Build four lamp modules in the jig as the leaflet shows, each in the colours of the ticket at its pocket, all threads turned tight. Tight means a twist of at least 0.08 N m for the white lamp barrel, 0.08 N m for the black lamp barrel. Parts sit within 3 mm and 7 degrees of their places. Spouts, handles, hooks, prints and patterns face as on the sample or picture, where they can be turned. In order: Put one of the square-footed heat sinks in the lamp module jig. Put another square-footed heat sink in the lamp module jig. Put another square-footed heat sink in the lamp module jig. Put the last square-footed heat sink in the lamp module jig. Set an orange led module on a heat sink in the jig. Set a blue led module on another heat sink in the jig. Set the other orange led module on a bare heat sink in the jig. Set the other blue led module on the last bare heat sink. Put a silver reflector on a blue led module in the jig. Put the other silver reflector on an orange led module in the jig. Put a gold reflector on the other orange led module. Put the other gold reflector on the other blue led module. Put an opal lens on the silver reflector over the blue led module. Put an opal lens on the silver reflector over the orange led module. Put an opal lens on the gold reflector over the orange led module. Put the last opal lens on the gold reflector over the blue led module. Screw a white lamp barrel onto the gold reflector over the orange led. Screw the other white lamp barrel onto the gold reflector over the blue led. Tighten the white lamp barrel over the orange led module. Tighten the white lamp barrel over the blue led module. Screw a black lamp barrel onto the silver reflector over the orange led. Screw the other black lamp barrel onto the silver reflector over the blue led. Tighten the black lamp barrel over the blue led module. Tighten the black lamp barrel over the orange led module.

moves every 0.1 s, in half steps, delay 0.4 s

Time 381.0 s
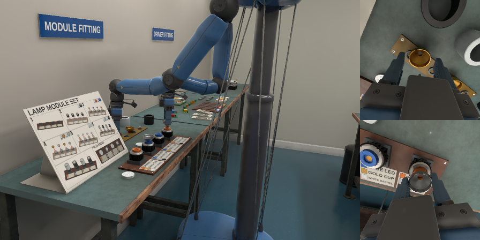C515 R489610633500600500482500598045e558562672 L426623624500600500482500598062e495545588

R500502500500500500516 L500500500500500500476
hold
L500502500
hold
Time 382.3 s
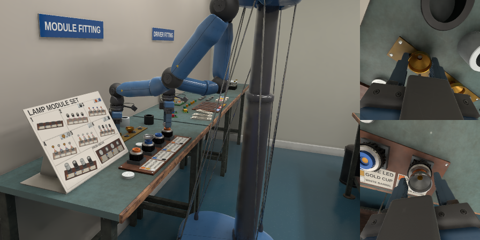C515 R489612633500600500482500598061e558562672 L426626624499600500482500598046e494544589

R498470499 L501468498
R492458502 L502448497
R482456508 L509438489
R455472518 L526446464499500497500
R428494528 L542458439
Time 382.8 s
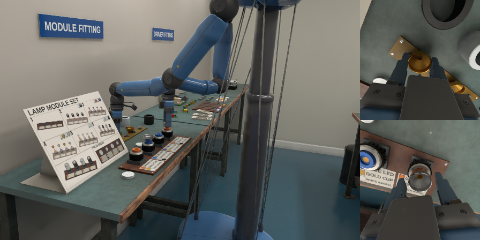C515 R489609633499600500482500598062e558562672 L426622624499600500482500598046e495545588

R413512535501500498500 L554468423502502497500
R408522535 L559474414
R405528535 L561480411499500497500
R407530536 L560484408498500496500
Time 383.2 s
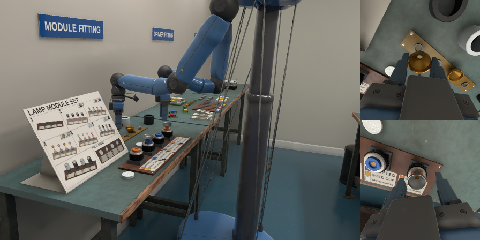C515 R479603637500600500482500598062e551562669 L431611616500600500482500598046e503551582

R410532536 L551488405
R411532534 L540492399
R420530530 L532498394
R435524525 L526502392499500502500
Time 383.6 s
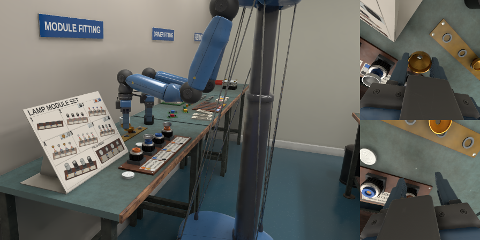C515 R459609645501600500482500598062e535559665 L444606597502600501483499599046e518558572

R455516518 L527504393
R473508510 L533504396
R488504505 L534504409499498502500
L532502426498498503500
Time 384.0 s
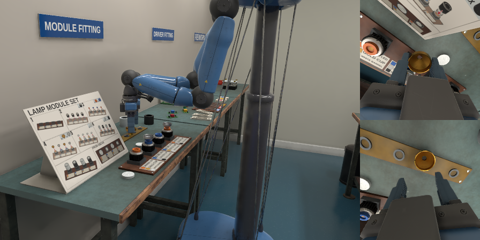C515 R442616652501600500482500598062e520555665 L451605574502600501483499599046e528561565

L523502449
L514502469
L505500484
hold
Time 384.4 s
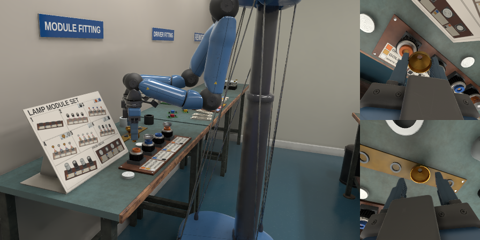C515 R438617653500600500482500598062e516553665 L458605555500600501482499598046e536562563

hold
hold
R500514500 L502510501
R500528500 L502522501
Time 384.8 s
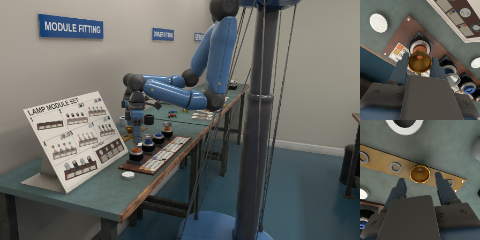C515 R438617653500600500482500598062e517553665 L460606550500600500482500598046e537562563

R500534500 L500526500
R500530500 L500524500
R500522500 L500516500
R498512499 L500510500
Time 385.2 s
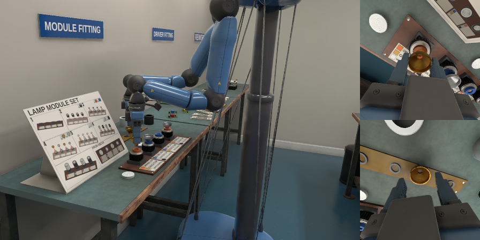C515 R438620653500600500482500598062e516553665 L460608550500600500482500598046e538562563

R500504500
hold
R500500500
R498500499500500500476 L500502500500500500516
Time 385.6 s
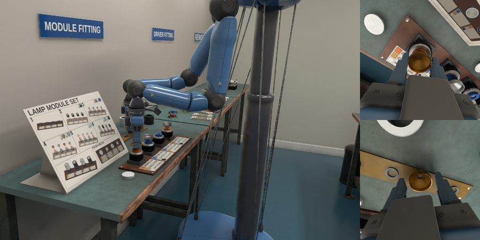C515 R438625653500600500482500598062e515552665 L460612550500600500482500598046e538562563

hold
R500500500
hold
hold
hold
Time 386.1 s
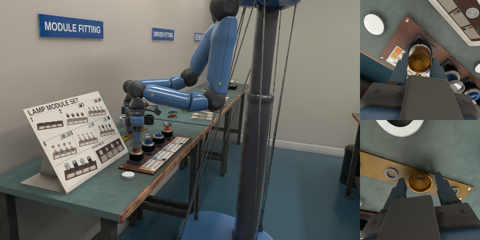C515 R438625653500600500482500598062e515552665 L460612550500600500482500598046e538562563

hold
hold
R500488500 L500488500500498500500
R501472498 L500474500500492500500
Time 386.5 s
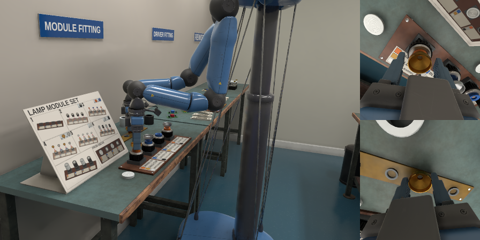C515 R438625653500600500482500598046e515552665 L460612550500600500482500598062e538562563

R504454498 L500460496500486500500
R509444492 L500454484500482500500
R527450469 L496468459500476500500
R546462448 L493490433500474500500
R559474435 L492516419501474498500
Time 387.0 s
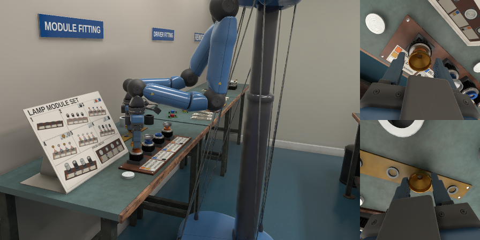C515 R438621653500600500482500598046e517553665 L460608550500600500478500598062e538562563

R563482428 L491536416500474500500
R565488424 L491554423498474499500
R567488425498500499500 L493564436498474499500
R566488427 L496562451499476502500
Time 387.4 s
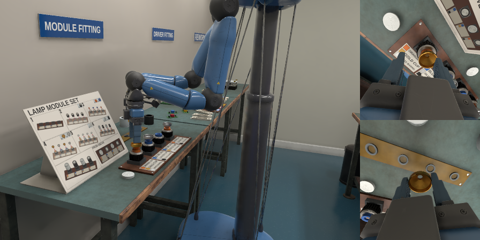C515 R445611645500600500482500598046e524556663 L458604540500600500461500592062e533561561

R566488427 L496554463499478502500
R567490425 L498538476497484501500
R566490427 L499522486498490499500
R557492438
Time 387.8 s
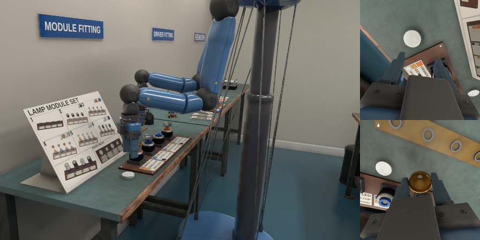C515 R459608628500600500482500598046e533559660 L457616524500600501444500583062e529561557

R545494450 L501502498
R530496464 L500500500
R519498479
R508498491
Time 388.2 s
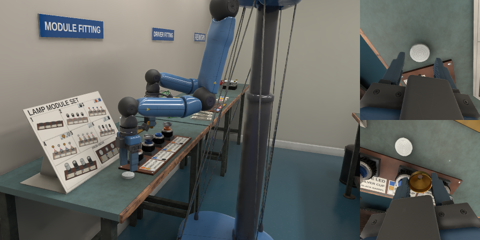C515 R473606613500600500482500598046e538559658 L456623519501600500435500576062e527560556

hold
R500500500
hold
R500502500 L500502500
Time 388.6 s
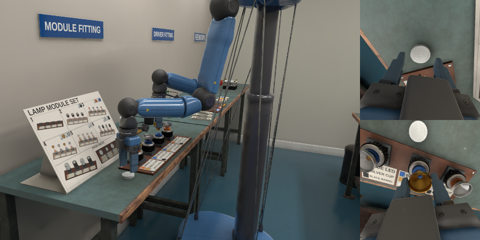C515 R480605606500600500482500598046e539559657 L456623519500600500435500576062e527560556

R500512500 L500512500
R500522500 L499522502
R500526500 L499528502
R500524500 L500526500
